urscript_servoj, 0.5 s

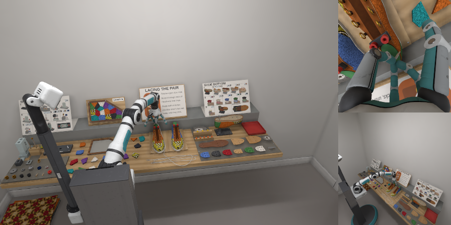R joints 23 58 47 3 75 -28, 731 -272 145, 2 4 -100, 100 8 2, 0, tips 0 -9 134, 90 -29 145, 7 7 133, -3 2 135, -89 -29 145. Torso joints 693. Base. Camera -833 -279 1203, 85 -6 -53, -10 -99 -5
servoj([0.4024, 1.0109, 0.8190, 0.0504, 1.3070, -0.4930])
rq_move(255)
set_thumb([0.000, -0.009, 0.134])
set_index([0.090, -0.029, 0.145])
set_middle([0.007, 0.007, 0.133])
set_ring([-0.003, 0.002, 0.135])
set_little([-0.089, -0.029, 0.145])
set_torso([0.693])
set_base([0.000, 0.000, 0.0000])

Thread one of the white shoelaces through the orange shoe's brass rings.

servoj([0.4201, 1.0527, 0.7849, 0.0512, 1.2984, -0.5109])
set_thumb([0.000, -0.004, 0.130])
set_index([0.090, -0.029, 0.144])
set_middle([0.003, 0.004, 0.130])
set_ring([0.000, 0.000, 0.132])
set_little([-0.090, -0.029, 0.145])
set_base([0.000, 0.000, -0.0002])
